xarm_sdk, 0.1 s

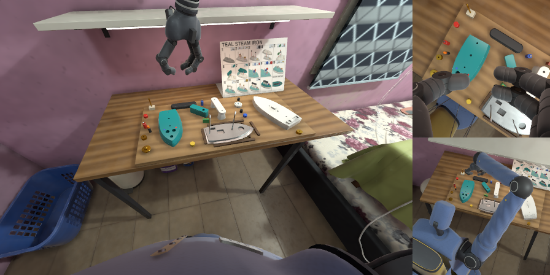R 646 125 263, 12 27 -95, 68 -72 -12, 32, tips 0 -28 159, 15 27 160, -15 27 160. Base. Head 3 48. Camera 134 1 479, 67 3 -74, 5 -100 0
arm.set_servo_cartesian([646.4, 125.3, 262.8, -172.6, -15.7, 41.6])
arm.set_gripper_position(179)
arm.move_thumb(0.0, -27.9, 158.7)
arm.move_index(15.2, 26.6, 160.1)
arm.move_middle(-15.2, 26.6, 160.1)
base.move(0.0, 0.0, 0.0)
head.move(2.6, 47.9)

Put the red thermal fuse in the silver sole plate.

arm.set_servo_cartesian([685.0, 87.8, 231.0, -176.5, -16.6, 38.4])
arm.set_gripper_position(178)
arm.move_thumb(0.0, -28.0, 158.6)
arm.move_index(15.2, 25.9, 160.0)
arm.move_middle(-15.2, 25.9, 160.0)
